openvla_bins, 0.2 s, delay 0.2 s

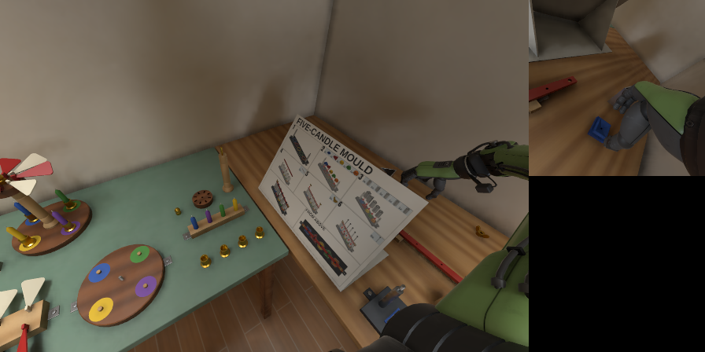R 501 48 706, 8 66 74, -73 -47 49, 57, tips 15 11 125, 24 83 125, 6 83 125, -10 40 66. Base. Camera 1373, 0 -72 -69

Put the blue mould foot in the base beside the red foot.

128 139 137 128 128 128 151 128 128 128 128 128 128 128 128 128 128 128 128 128 128 128
